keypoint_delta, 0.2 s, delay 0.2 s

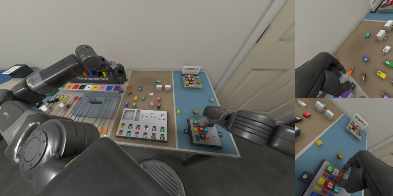R 243 453 205, 0 100 0, 13 0 99, 4, tips 15 33 124, 16 59 125, 7 44 66, -10 41 59, -21 40 53. L -180 375 446, 0 100 0, -43 0 -90, 10, tips 15 -29 124, 15 -65 125, 7 -43 74, -10 -40 66, -21 -39 60. Base. Head 37 46. Camera 499, -5 78 63, 100 7 0

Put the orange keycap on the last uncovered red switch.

R500501501501499500501499500t500499500i500501500m500500500r500499500l500500500 L500500500t500500500i500500500m500500500r500500499l500500500 B500500500
